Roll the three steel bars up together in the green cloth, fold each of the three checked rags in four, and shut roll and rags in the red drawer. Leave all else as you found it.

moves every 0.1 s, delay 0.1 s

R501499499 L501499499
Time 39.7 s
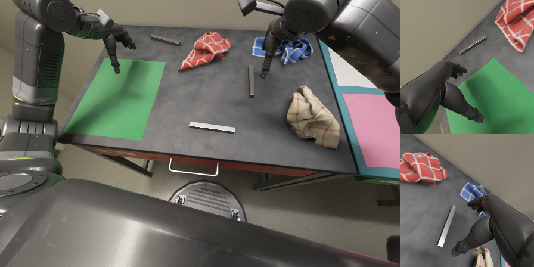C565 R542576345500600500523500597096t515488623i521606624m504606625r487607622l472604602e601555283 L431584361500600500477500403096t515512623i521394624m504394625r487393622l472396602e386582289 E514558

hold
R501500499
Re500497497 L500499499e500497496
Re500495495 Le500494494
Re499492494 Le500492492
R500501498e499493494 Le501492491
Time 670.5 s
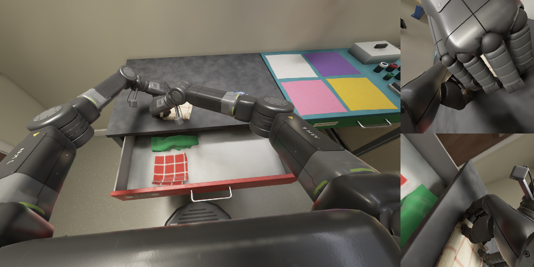C557 R452636365493593535401496489011t515538621i520562624m504566624r487564622l473566610e546578316 L453636391507594533401510493010t516461621i521437624m504436624r488436622l472434610e413574303 E495556

R503499499t501503500i500496499 Lm500503499r500503500l500503500
R503499499t500499501i500498500r500497500l500497500 L503500499
R503499499i500497500r500497500l500497500 L503500499t501495499i500504499m500502500r500502500l501502500
R503499499t501501500m500499500 L504500499i500505499m500502500
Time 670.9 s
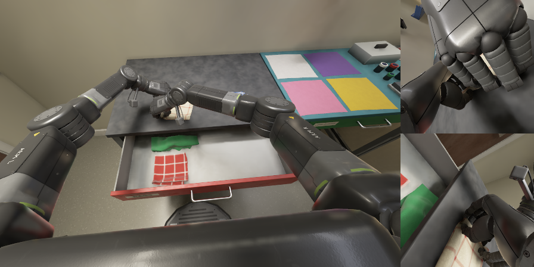C557 R453636365493593535401496489010t515538622i521561624m504563624r487560622l473563610e547578316 L453636391507594533401510493005t515459620i520440624m504439623r488440622l472438609e413574303 E495556

Ri500496499m500498500
R503499500t501501500i500498499m500499500r500499500l500499500 L504500499t501494499m500502500r500502500l500502500
R503499500r500499500l500498500 Li500506499m500502500
R503499500i500498500 L504500499r500502500l500502500
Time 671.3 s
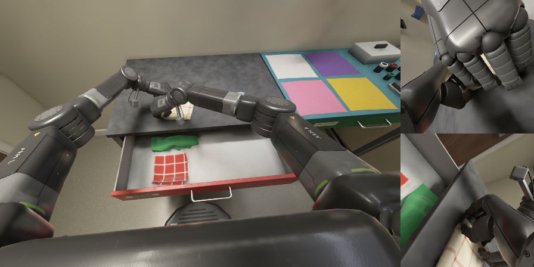C557 R453636365493593535401496489009t515537622i521560624m504562624r487558622l473561610e547578317 L454636391507594533401510492003t515459621i520440624m504440624r488441622l473440610e414574303 E495556

R503499499m500499500r500499500 Lt501493498i500507498m500503499r500502500l500502500
R503499499t501502500 L504500499t501492498r500502500
R503499499i500497499 Li500507498m500504500l500502500
Rt501503499m500499500r500499500 Lm500504499r500501500
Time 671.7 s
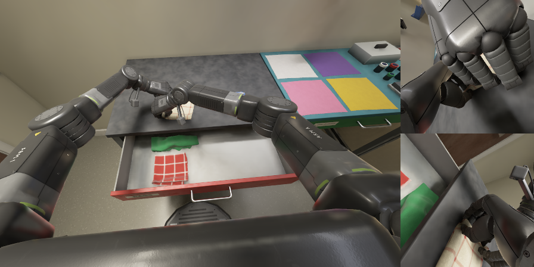C557 R454636366493593535401496489009t515537623i521560625m504561624r487557622l473559610e548578317 L455636391507594533401510493002t515458622i521441624m504441624r488444622l473442610e414573303 E495556

Rl500499500 L503501499t502492497i500507498r500501500
Lt502491497i500508498m500504499r500502500l500502500
hold
Rm500499500
Rt501503499i500497499 Lt501489496i499508497m501505498r500501500
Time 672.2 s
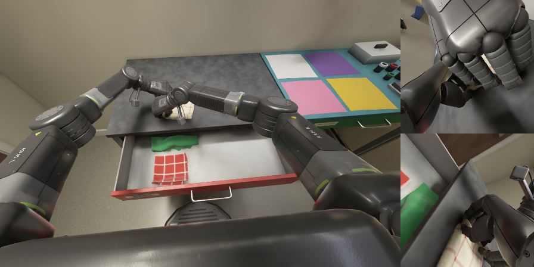C557 R454636366493593535401496489007t515537622i521559624m504561624r487557622l473558610e548578317 L455635391507594533401510493001t515459622i521442625m504442625r488446622l472444610e414573303 E495556

Rt501504499 Lr500501500l500501500
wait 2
Rt501503499i500498500 Lt502489496
Rt501503499m500499500r500499500
Ri500498500
Rt501504499i499497499l500499500
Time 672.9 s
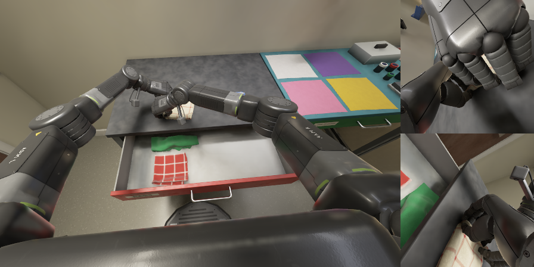C557 R454636366493593535401496489003t515540622i521557624m504560624r487556622l473558610e548578317 L455636391507594533401510493001t515459622i520442625m504443625r488447622l472445610e414573303 E495556

Rm500499500
Rt501504499r500499500
Rt501505499i500496499m500498500
L501500499
R502496499l500499500 L502497498t501490497
R503492499t501505499i500495499m500498499r500499500 L503494498i500507498
R505487499l500498500 L505489498
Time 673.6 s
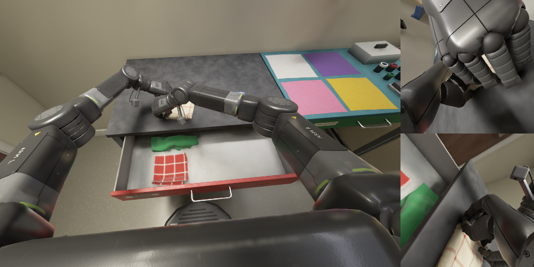C557 R454635365493593535401496489002t515541622i521557625m504559625r487555622l473557610e548578317 L455635391507594533401510493001t515459623i520443625m505443625r488447622l472445610e414573303 E495556

R505484498t501506498m500497499r500498500 L505485498r500501500
R506483498t501507498i500494498 L505483498l500501500
R505483497 L505483498e496489501
R505484498l500499500 L505483498r500501500
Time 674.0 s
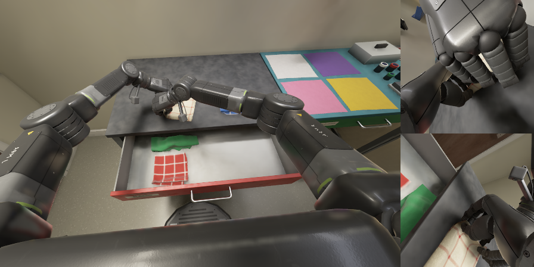C557 R456630365493593535401496489001t516541623i521556625m504558625r487553622l473555610e551576317 L457631390507594533401510493001t515459623i521442625m505443625r488448622l472446610e411572303 E495556

R505485498t501508497i499493498m501497499r500499500 L505484498
R504489499 L504487498
R503491499t501509497 L503490498m500504499
Rm500496499
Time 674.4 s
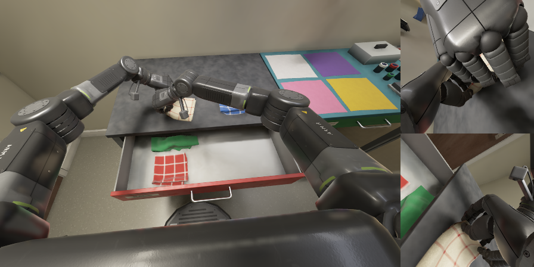C557 R457626365493593535401496489001t516541623i521556625m504558625r487552622l473554610e553574318 L458626390507594533401510492001t515459623i521442625m505443625r488448622l472446610e410568303 E495556

Rl500499500 Li500508498
Rt501510496i499492497r500499500
Li500508497m500505498
L501499499r500501500l500501500
Lt501489496
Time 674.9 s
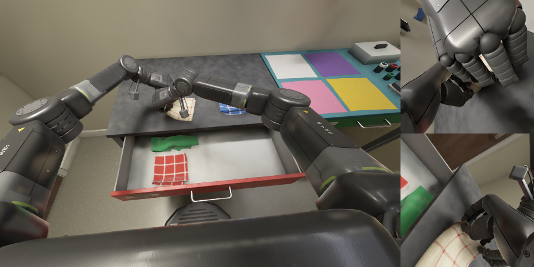C557 R457625365493593535401496489001t516541623i520556625m504557625r487551622l473553610e554573318 L458625390507594533401510493001t515459623i521443625m504444625r488449622l472446610e409568303 E495556

hold
R501497498 L502497499
R503492498500501501500 L503491499500501501500
R506485499499502501500 L506484498499502502500
R510478499498503501500 L508477498498502502500
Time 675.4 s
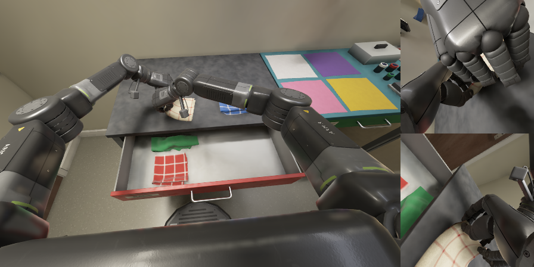C557 R458624364492593535401496490001t515541623i520556625m504557625r487551622l473553610e554573318 L459624390506594533401509493001t515459623i521443625m504444625r488449622l472447610e410568303 E495556

R512473497498503501500 L510473497498503503500
R512472496498503501500 L509471496497503503500
R510472495498503501500e512485503 L508470495497503503500
R509473495497503501500 L507472495497503502500
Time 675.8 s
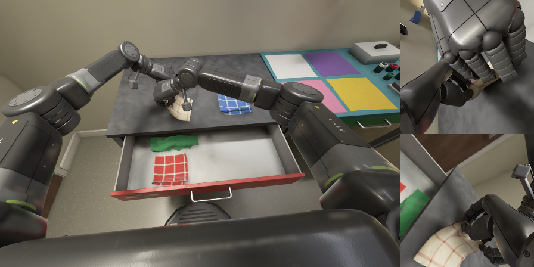C557 R462614364492594533400494494000t515541623i520556625m504557625r487551622l473553610e559569319 L461614389504595530400506497001t516459623i521443625m504444625r488449622l472447610e410562305 E495556

R508473494496503501500 L506472494497502502500
R507473491496501500500 L505472491496500501500
R506472487496499500500 L504472487496498500500e492483500
R506472484496497499500 L503472483496498499500e487483497
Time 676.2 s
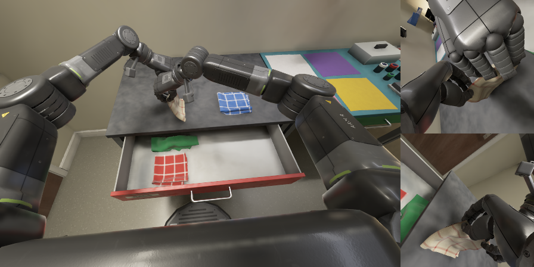C557 R464605361493595529400493497000t515541623i520556625m504557625r487551622l473553610e563564320 L463604387503597525400503498001t516459623i521443625m504444625r488449622l472447610e411556306 E495556

R505474481495497499500 L502474481496498499500
R504477479495498499500 L503477479495498499500
R504482478495498499500 L503482478495498499500
R504487478495498499500 L503487477495498499500
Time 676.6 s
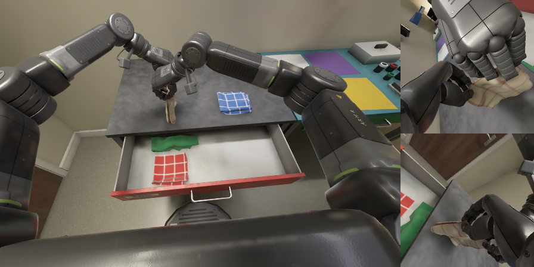C557 R466596354493597523400494494000t515541623i520556625m504557625r487551622l473553610e565560321 L464595380503598520400504495001t516459623i521443625m504444625r488449622l472447610e405551304 E495556

R504491477496498499500 L502491476496498499500
R503493475496499500500e508495499 L502493475496499500500
R503494474497499500500 L502494474497499500500
R503494473497499500500 L502494473497499500500
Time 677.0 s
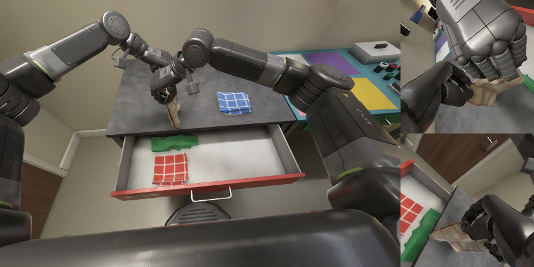C557 R467593346493598517400494492000t515541623i520556625m504557625r487551622l473553610e568558321 L465592371504599515400505493001t516459623i521443625m504444625r488449622l472447610e399549300 E495556

R503496472497499499500 L501495471497499499500e483495489
R503496470497499499500 L501496470496499499500
R503497470497499499500 L502496470
R502497470497499500500 L502497470497499500500
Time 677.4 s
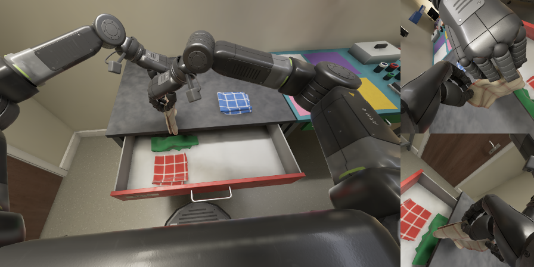C557 R468591335494599514401495491000t515541623i520556625m504557625r487551622l473553610e570557320 L466591361504599511401505491001t516459623i521443625m504444625r488449622l472447610e392547296 E495556

R501498473497499500500 L501497473497499500500
R501498478497499500500 L500499478
R501499484 L501499484498500500500
hold
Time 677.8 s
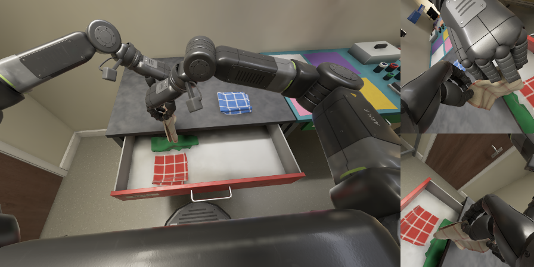C557 R468591326494599510401495490000t515541623i520556625m504557625r487551622l473553610e571557320 L466590351504600508401505490001t516459623i521443625m504444625r488449622l472447610e387546292 E495556

hold
R501499499
hold
hold
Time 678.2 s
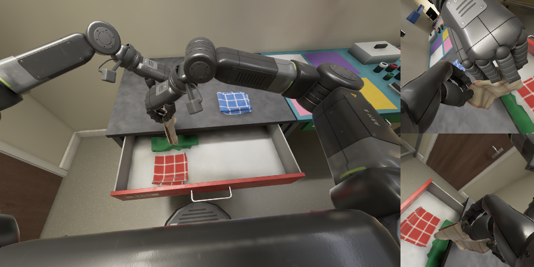C557 R468591325494599510401495490000t515541623i520556625m504557625r487551622l473553610e572557320 L466590350504600507401505490001t516459623i521443625m504444625r488449622l472447610e387547291 E495556

hold
hold
L501498498
hold
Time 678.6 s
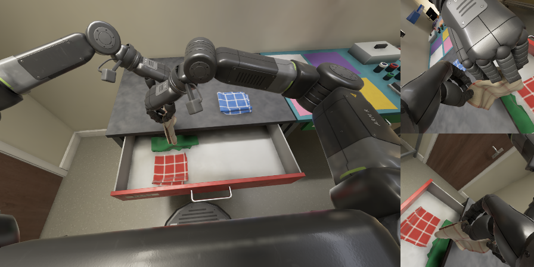C557 R468591325494599510401495490000t515541623i520556625m504557625r487551622l473553610e572557320 L466590350504600507401505490001t516459623i521443625m504444625r488449622l472447610e387547291 E495556

hold
hold
hold
hold
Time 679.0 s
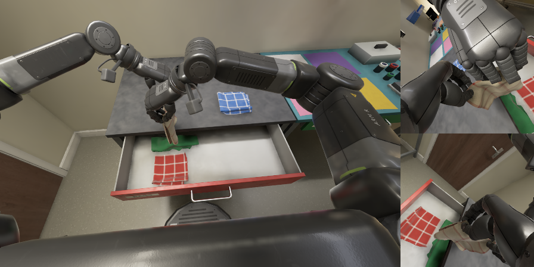C557 R468591325494599510401495490000t515541623i520556625m504557625r487551622l473553610e572557320 L466590350504600507401505490001t516459623i521443625m504444625r488449622l472447610e386546291 E495556

hold
hold
hold
hold
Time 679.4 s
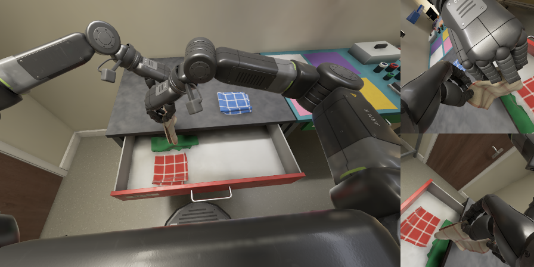C557 R468591325494599510401495490000t515541623i520556625m504557625r487551622l473553610e572557320 L466590350504600507401505490001t516459623i521443625m504444625r488449622l472447610e386546291 E495556

hold
hold
hold
hold
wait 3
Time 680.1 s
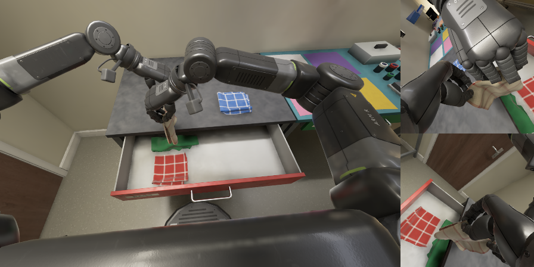C557 R468591325494599510401495490000t515541623i520556625m504557625r487551622l473553610e572557320 L466590350504600507401505490001t516459623i521443625m504444625r488449622l472447610e386546291 E495556

hold
hold
hold
hold
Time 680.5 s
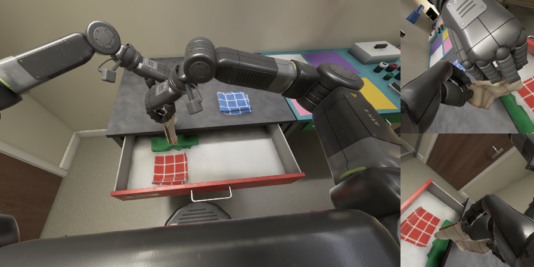C557 R468591325494599510401495490000t515541623i520556625m504557625r487551622l473553610e572557320 L466590350504600507401505490001t516459623i521443625m504444625r488449622l472447610e386546291 E495556

hold
hold
hold
hold
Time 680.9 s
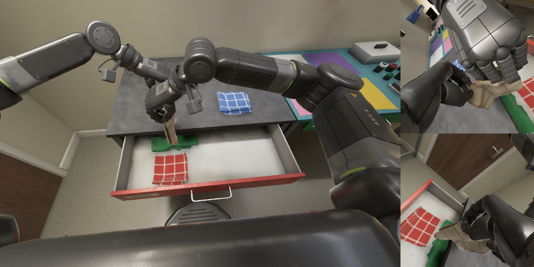C557 R468591325494599510401495490000t515541623i520556625m504557625r487551622l473553610e572557320 L466590350504600507401505490001t516459623i521443625m504444625r488449622l472447610e386546291 E495556

hold
hold
hold
hold
hold
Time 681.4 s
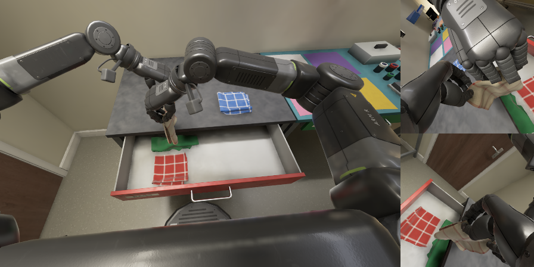C557 R468591325494599510401495490000t515541623i520556625m504557625r487551622l473553610e572557320 L466590350504600507401505490001t516459623i521443625m504444625r488449622l472447610e386546291 E495556

B500497500
B501488500
B502474500
R505498499 B503460499
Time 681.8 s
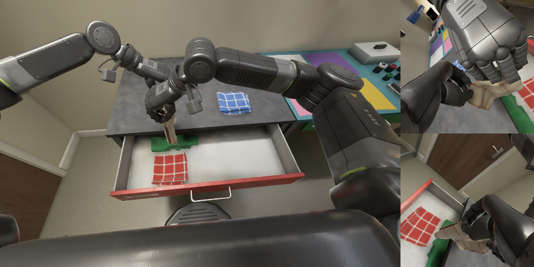C557 R469591325494599510401495490000t515541623i520556625m504557625r487551622l473553610e573557320 L466590350505600508401505490001t516459623i521443625m504444625r488449622l472447610e388546292 E495556

L507499500 B504449499
B505442499
B505438500
B504440499
